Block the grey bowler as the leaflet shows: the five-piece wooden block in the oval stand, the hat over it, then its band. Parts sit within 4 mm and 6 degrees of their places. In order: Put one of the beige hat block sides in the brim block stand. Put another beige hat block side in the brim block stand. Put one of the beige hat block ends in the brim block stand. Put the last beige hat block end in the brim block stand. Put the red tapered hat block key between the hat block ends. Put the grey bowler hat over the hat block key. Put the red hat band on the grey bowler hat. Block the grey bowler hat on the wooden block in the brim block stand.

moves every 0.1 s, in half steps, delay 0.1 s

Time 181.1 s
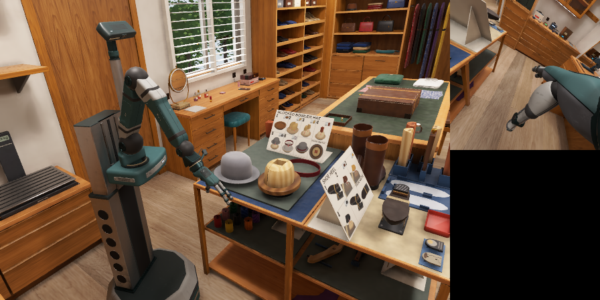C525 R482676518514598512567500426096t512494625i526640602m504642612e405556563

R499500501t500500499 B459497579
Rt500499500 B457497581
Rt500498500 B456496584
Rt501497500 B457496586
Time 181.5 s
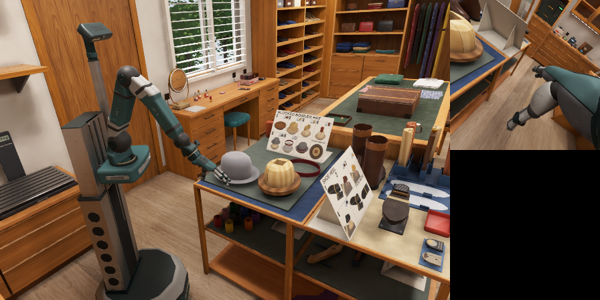C525 R476676554510598516584500446096t513495624i526640602m504642612e392556576

Rt500500499 B457496584
Rt500502500 B456496584
R500500500t499502500 B456496584
Rt500498500 B457496583
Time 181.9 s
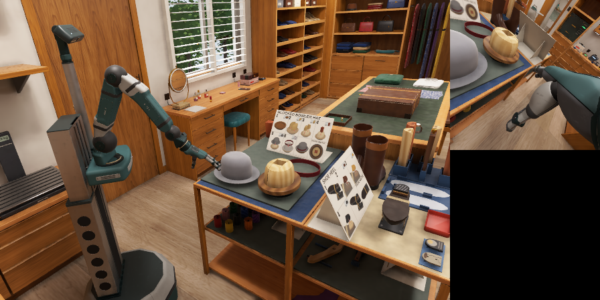C525 R461676586506598518595500470096t513494624i526640602m504642612e374556585

Rt501497500 B458496581
Rt500498500 B458496580
Rt500502500 B460497576
Rt499503500 B462497573
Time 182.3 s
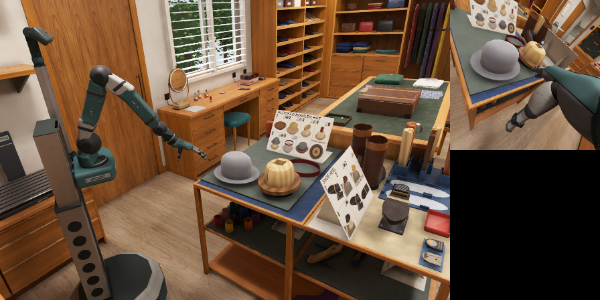C525 R439676613501598519600500495096t513492624i526640602m504642612e355556590

B464497570
Rt500501500 B466497567
Rt502498500 B468497561
B470498556
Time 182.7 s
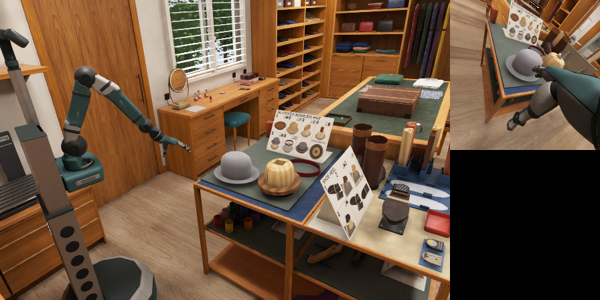C525 R415676630497598518599500516096t512495624i526640602m504642612e338556591

R503500500t501498500 B473498550
Rt498500500 B476498546
Rt498501500 B479498541
B482499533
